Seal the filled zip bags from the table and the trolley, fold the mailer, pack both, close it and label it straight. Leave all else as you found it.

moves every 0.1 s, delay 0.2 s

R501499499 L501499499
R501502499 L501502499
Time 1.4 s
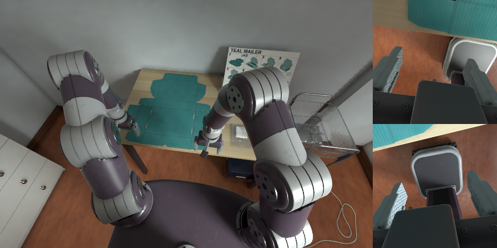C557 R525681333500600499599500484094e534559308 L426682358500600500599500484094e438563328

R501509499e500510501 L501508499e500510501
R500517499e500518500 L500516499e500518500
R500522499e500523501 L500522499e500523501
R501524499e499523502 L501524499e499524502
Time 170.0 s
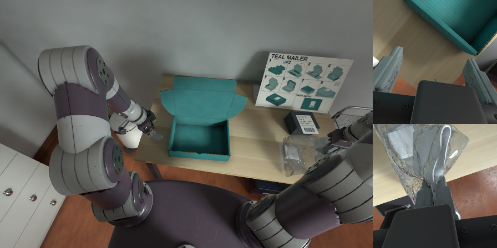C556 R642654322508600505594494467010e593550287 L465664353535593516540500408094e451550312

R476472507504511500500
R469479512504516502500
R465482515504518502500
R464483515504517503500
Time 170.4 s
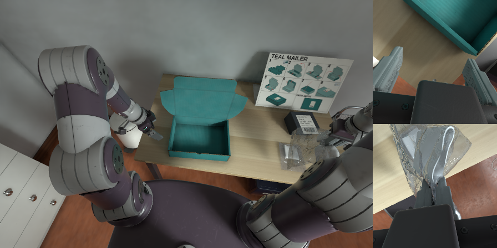C556 R633641325512599509588494452010e582542283 L465664353535592516540500408094e451550312

R465483515505517503500
R465483514505518503500
R464488513504517504500
R463494512503517505500
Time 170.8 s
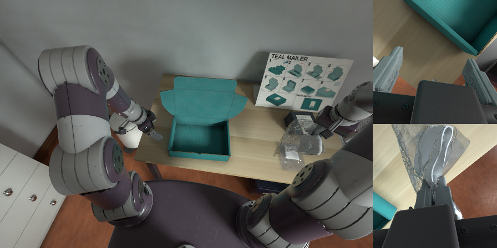C556 R618634332512599512572499431009e572538280 L465664353535592516540500408094e451550311

R463496511503517505500
R462496511503517505500
R462496511503517505500
R462497510503517505500
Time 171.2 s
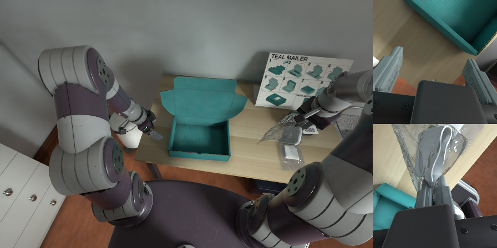C556 R603632337510599513552506415009e566536279 L465664353535592516540500408094e451550311

R463497510504517506500
R463497511503516506500
R461497511502515505504
R458498510502514505500
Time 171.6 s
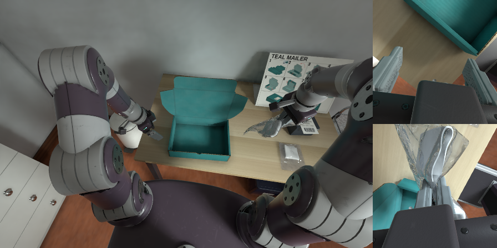C556 R587630342507599515528513405009e561535279 L465664353535592516540500408094e451550312

R457499510502514506500
R458500510502514506500
R458500510501514506500
R457500511501513506500
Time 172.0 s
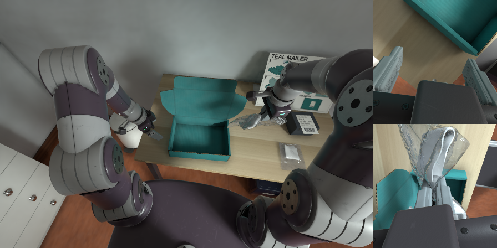C556 R569630346504599516507516401009e556535280 L465664353535592516540500408094e452550312

R454501514502507505500
R451502516503502505500
R449502517503500504500
R449502519503500504500
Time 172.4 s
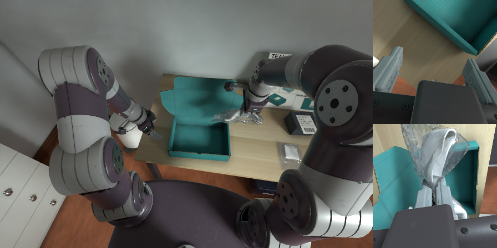C556 R550631352501599517492517402009e551536284 L465664353535592516540500408094e451550312

R454504523508500501500
R460506528513500498500
R461505530516500496500
R463505528516501496500
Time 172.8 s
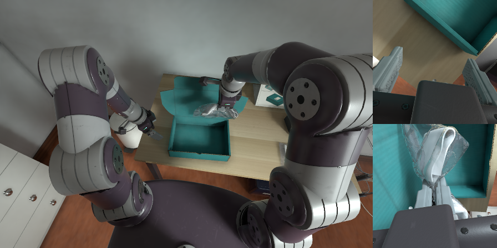C556 R530632361499597525491525404009e543539290 L465664353535592516540500408094e452550311

R476503517510500498500e486504509 Le500500499
hold
R500499500502500501500
hold
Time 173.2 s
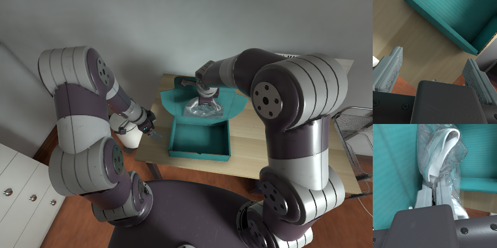C557 R518635371504591541492541409009e538542293 L465665353535592516540500408094e452551311

hold
hold
hold
R500516499498500500500
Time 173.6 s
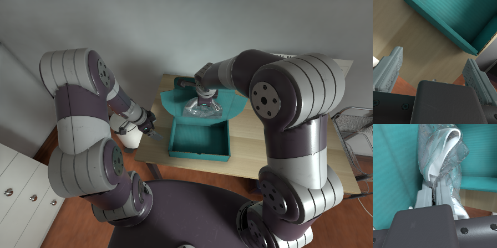C556 R518636371504591541492542409009e537542293 L465665353535592516540500408094e452551311

R500534499497500500500
R500542500496500501500
R500541498496500501500
R500540492494500501500
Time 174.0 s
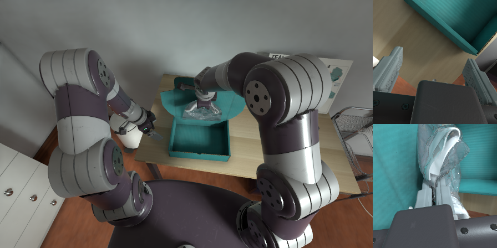C556 R518645371504592538492538408009e535548300 L465665353535592516540500408094e452551311

R499539484492500501500
R499539481491500501500
R499538481491499501500
R499532481491500502500
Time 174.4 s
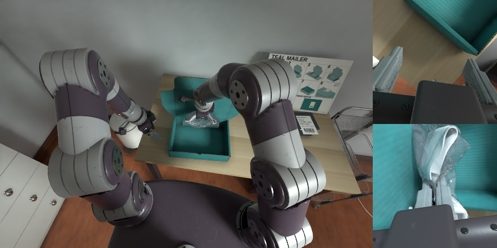C556 R518663366503596528491528405009e532556308 L465665353535592516540500408094e452551311

R499526480491500502500
R499523478491500501500
R498522478491500501500
R498522478491500501500
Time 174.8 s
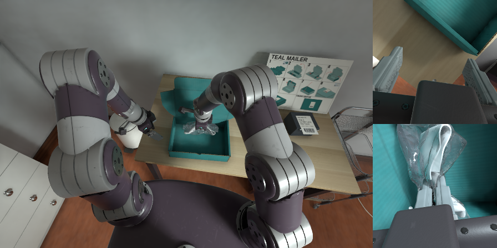C557 R517677358501599515491515402008e530562313 L465665353535592516540500408094e452551311

R498522479491500501504
R499521480494500501500
R499520481497500501500
R499520480
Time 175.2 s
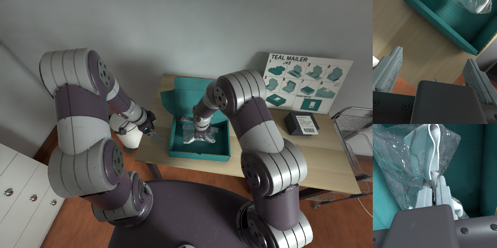C557 R516687349500600502491502400008e528568317 L465665353535592516540500408094e452551311

R499518482499500500500
R500511488
hold
hold
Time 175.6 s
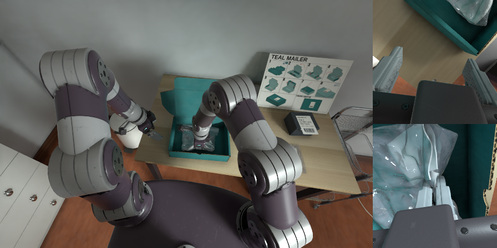C556 R515695342500600500491500400008e526572318 L465665353535592516540500408094e452551311

hold
hold
hold
hold
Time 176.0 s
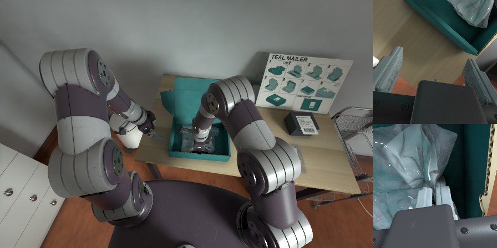C556 R516695342500600500491500400008e526572318 L465665353535592516540500408094e452551311

hold
R500499499500500500538
R500497499
R500489499
R502480499
R507470499
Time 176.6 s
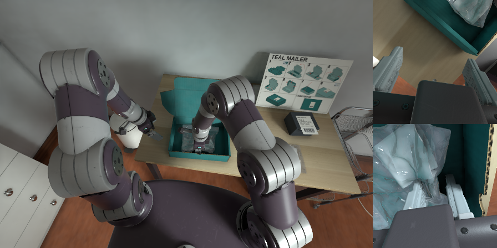C557 R515694341500600500491500400046e526571317 L465665353535592516540500408094e452551311

R512461498
R514457497
R517460497
R528474498499500500500
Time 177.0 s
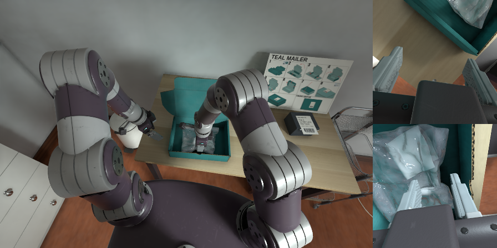C557 R519680341500600500491500400046e532559310 L465665353535592515540500408094e452551311

R540488498
R546496497
R547497497
R547496497
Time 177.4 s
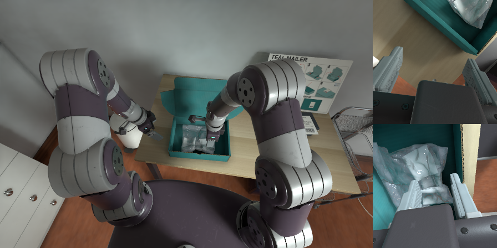C556 R532671341499600499491499400046e542552307 L465665353535592516540500408094e452551311

R546496497
R546496497
R546497497
R547497498
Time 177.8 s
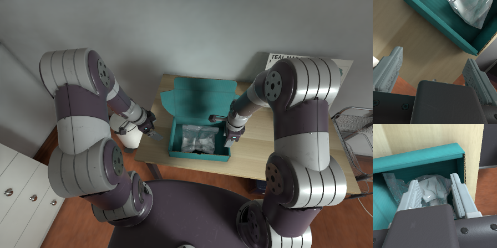C556 R551670340499600499491499400046e554551306 L465665353535592516540500408094e452551311

R547497498
R548499499500501498500
R549502500
R550504501500502499500
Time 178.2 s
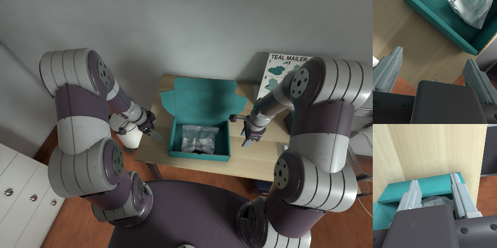C556 R571668340499600499491499400046e565551304 L465665353535592516540500408094e451551311

R550504501500502499500
R550503501500502499500
R550503501500502499500
R550504500
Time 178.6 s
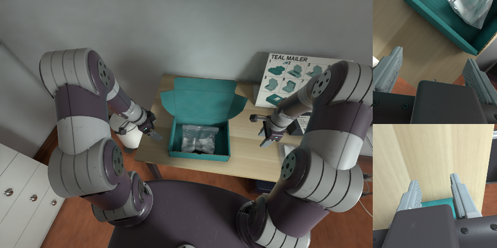C556 R592670341499600499488499401046e577555305 L465665353535592516540500408094e451551311

R550504501500502498500
R549503501
R549503501500502499500
R550504501500502499500
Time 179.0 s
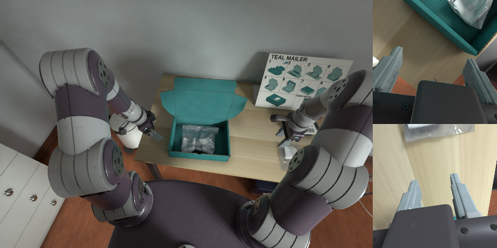C556 R613672342499600499486499401046e588561305 L465665353535592516540500408094e451551311

R546503501
R528502500500501499500
R510500499
R501499499
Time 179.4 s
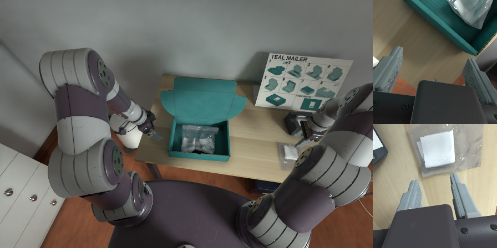C556 R632673342499600499484499401046e598569305 L465665353535592516540500408094e451551311

hold
hold
hold
R501516499500500500510
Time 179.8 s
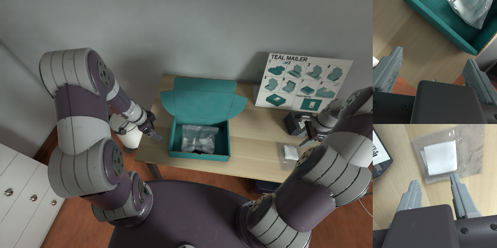C556 R633674342500600499483499401046e598569305 L465665353535592516540500408094e451551311

R502533497
R502541496
R502540497
R501534498
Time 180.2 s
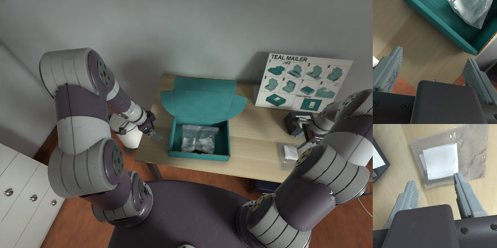C556 R634683342499600499483499401056e601577307 L465665353535592516540500408094e451551311

R500528499
R500518499501500499500
R500510499
R500507499
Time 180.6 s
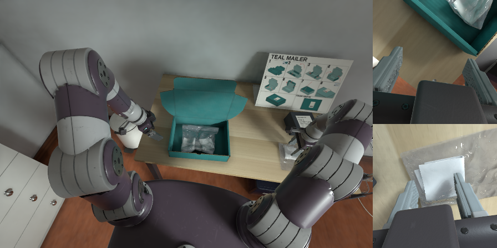C556 R634697341499600499483498401056e604586310 L465665353535592516540500408094e451551311

R499508499
hold
hold
hold
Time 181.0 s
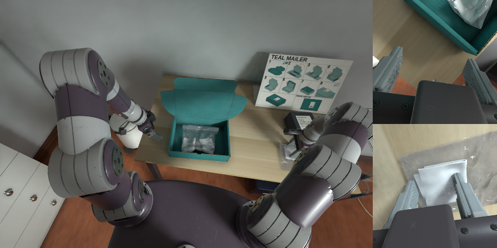C556 R635699342500600499483499401056e605587310 L465665353535592516540500408094e452551312

R499507499
R499507499501500500493
hold
R500507500502500500493
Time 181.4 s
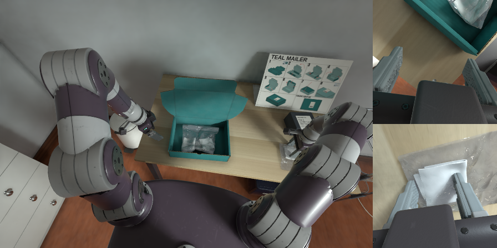C556 R635699341500600498483498401050e605588311 L465665353535592516540500408094e452551312

hold
R500507500502500501493
hold
R500507501502500500493
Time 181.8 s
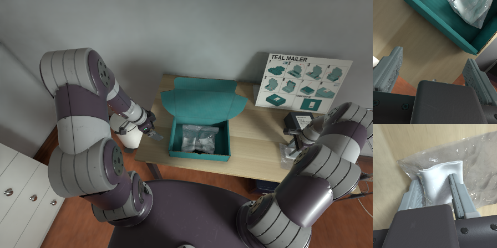C556 R635699341500600498483498401038e605588311 L465665353535592516540500408094e452551312

hold
R499507500501500500493
hold
R499507500501500500493
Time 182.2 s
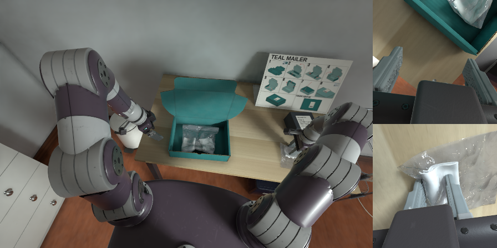C556 R635699341500600498483498401027e605587311 L465665353535592516540500408094e452551312

hold
R499507500501500500493
hold
R499507501501500500493
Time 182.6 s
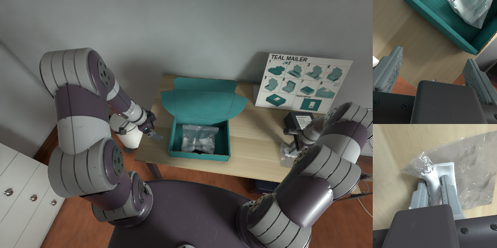C556 R635699341500600498483498401017e605587311 L465665353535592516540500408094e452551312

hold
R499507500501500501495
hold
hold
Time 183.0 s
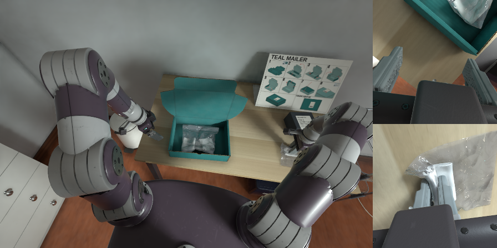C556 R635699342500600499483499401012e605587311 L465665353535592516540500408094e452551312

R499507500501500500500
R499504500501500500496
R496490500
R494473500
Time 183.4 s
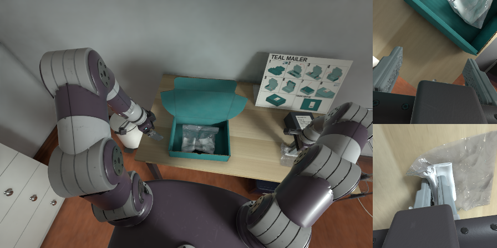C556 R635699342500600499483499401011e605587310 L465665353535592516540500408094e452551312

R493461500500499500497
R493457499500497500497
R494457499500497500497
R494459500500497500497
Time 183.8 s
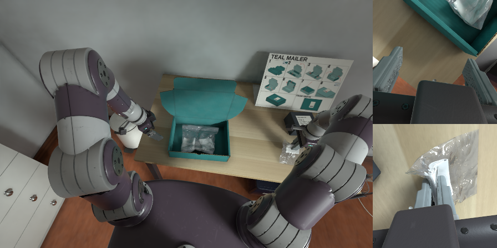C556 R632685341500600500486500401010e600575307 L465665353535592516540500408094e451551311

R489461501501495499497
R483462501502492498497
R479462502502492498497
R478464502502492498497
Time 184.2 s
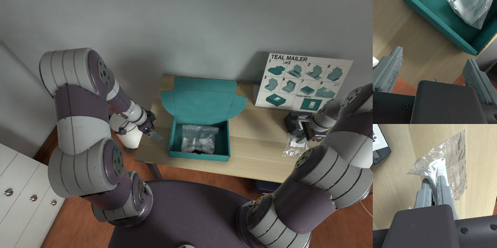C557 R628668342502600502493502400010e593562302 L465665353535593515540500408094e451551311

R474472503501489499497
R469482504500487499497
R466487504499486500497
R466487504499486500497
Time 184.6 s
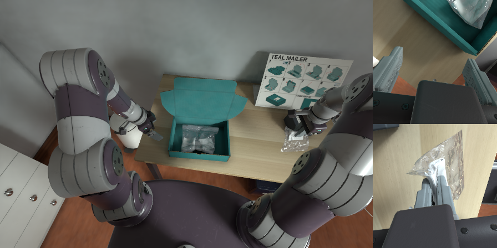C556 R617657344505600504509504400010e583553299 L465665353535592516540500408094e451551311

R466487504500486500497
R465488504500485500497
R462492505501484499497
R459496505501483499497
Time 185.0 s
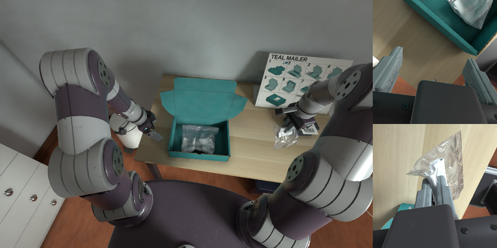C556 R603651346505600505530503405010e574547297 L465665353535592516540500408094e451551311

R458498505501482499497
R457498505502482499497e481492501 Le500500499
R457498505502482499497
R457498505501482498497
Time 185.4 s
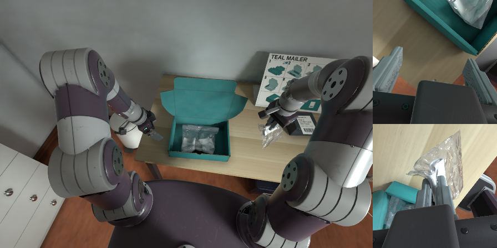C557 R585651348506599508553504415010e566544296 L465666353535592515540500408094e452552311

R458499506501482498497
R458498506502482499497
R459499505502483499497
R462499504502484499497
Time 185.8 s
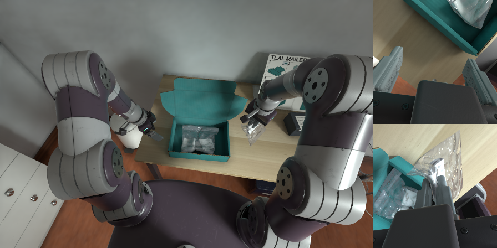C556 R567651351507599512574503432010e557543295 L465666353535592516540500408094e452552311

R463499504501485500500
R463499505501485499500
R463499505502484499500
R463499505502484499497
